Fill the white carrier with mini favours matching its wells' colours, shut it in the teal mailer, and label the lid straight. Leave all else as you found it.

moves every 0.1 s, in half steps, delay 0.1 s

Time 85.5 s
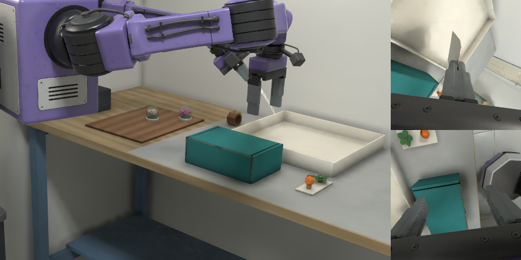C519 R551606613500600500438500421094e531542532 L553607681571571496571429497000e430559686

hold
R501500502 L499500496499496498500
R503500508 L496502495501492497500
R507500514 L494502489502482495500
R509500520 L492502482506474492500
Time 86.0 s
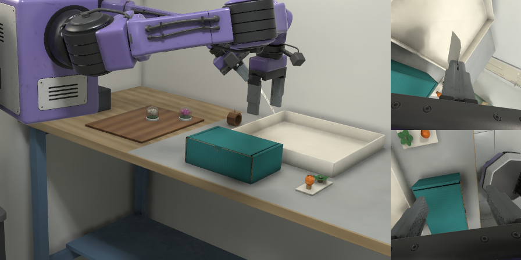C519 R552606614500600500439500421094e531542534 L552607681571570499570429498000e430557687

R513500525500502500500 L489504474507466489500
R515500531 L487504469508460487500e501482497
R517500532 L484506467507458485500e508496493
R516500535 L484504467507456483500
R516502535500502500500 L483504470507456483500
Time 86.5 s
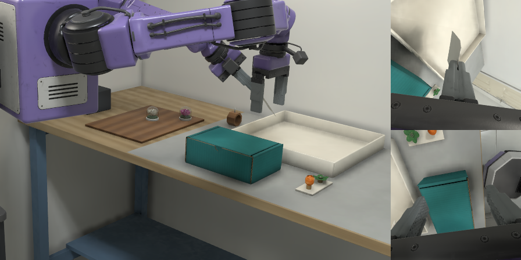C519 R555606620499600500438500422094e531542541 L550608675574564521563423511000e431554686

R518500534 L485502469507454483500
R517500530 L483502468507454483500
R514500527 L483504468507454483500
R509500520501502497500 L479504465507456483500e535530460
R507500514 L478506461505458483500
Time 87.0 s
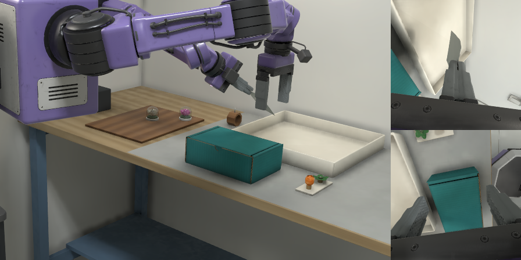C519 R558607626499600500437499422094e530543547 L547609670571554545548416524000e436556681

L475506452506462485500
R501500504500500500500 L471508440504468488500
L465512423506474492500
L461514412504480494500e527536450
L463514411502486495500
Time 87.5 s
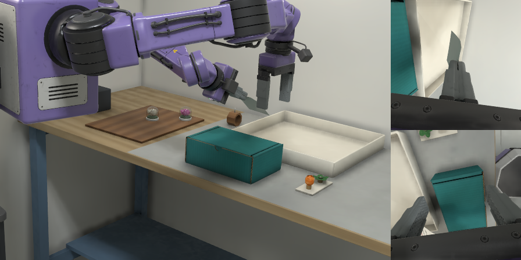C519 R559607628500600500437500423094e530543549 L540611657561545565531411532000e444563670

L466514419502488495500
L475510439
L481508458502494499500
L490504478
hold
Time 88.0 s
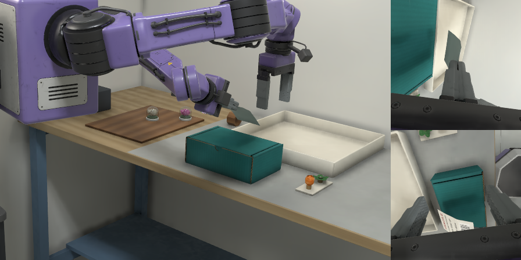C519 R559607628500600500437500423094e530543549 L534613643558542570527409532000e447568663

hold
L500500500
hold
hold
Re500492500 L499508498e500496494
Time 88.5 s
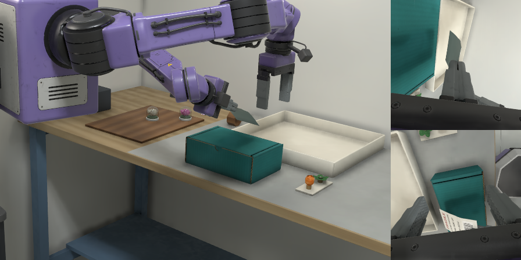C519 R559607628500600500437500423094e530543549 L534613642557542570527409533000e447568662

L497518499500498500500
L497532497
L495544498
L495550493500498500500
L493552492
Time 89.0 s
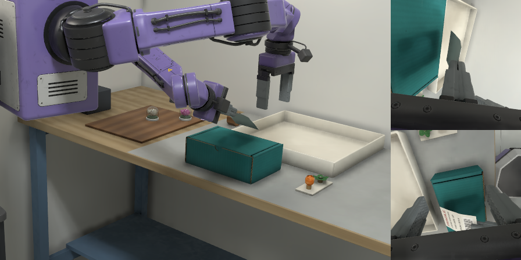C519 R559607628500600500437500423094e530542549 L534619641557542571527409533000e448570660

L489550487e499528484
L486548484e497530486
L485548482
L488548485
L492540488
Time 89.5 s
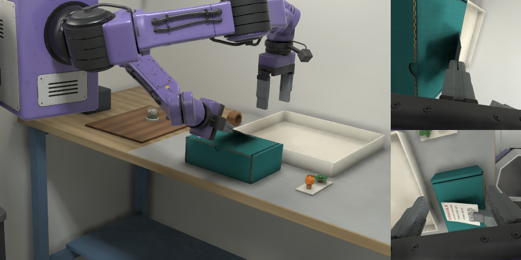C519 R559607628500600500437500423094e530542549 L532628639556542571527409533000e448575657

L493532492
L496520495
L497510499
hold
hold
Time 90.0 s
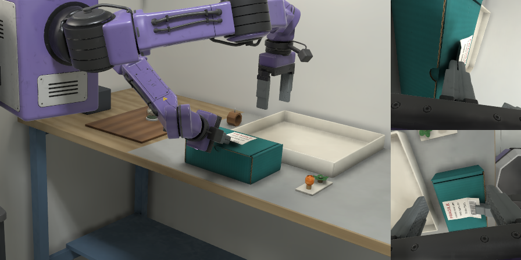C519 R559607628500600500437500423094e530542549 L531635637556542571526409533000e448577654

R494512515500502500460
R485524531498504501460
R474544553498506501460
R465558571498508501460
R459568584498508501460
